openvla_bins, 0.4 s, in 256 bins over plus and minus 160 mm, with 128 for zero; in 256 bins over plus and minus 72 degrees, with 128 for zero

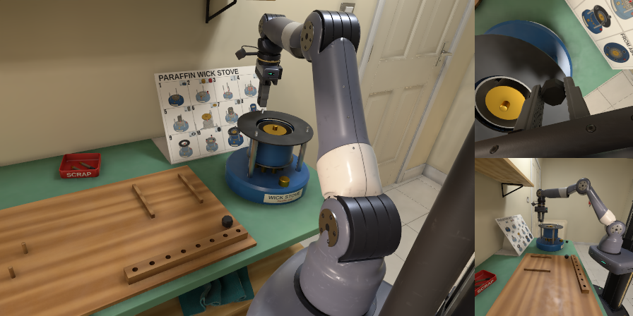R 78 -180 1112, -11 85 52, -14 -53 84, 28. Base. Camera 650, 10 -85 -51

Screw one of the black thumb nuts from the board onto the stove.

131 134 131 128 128 128 47 128 128 128
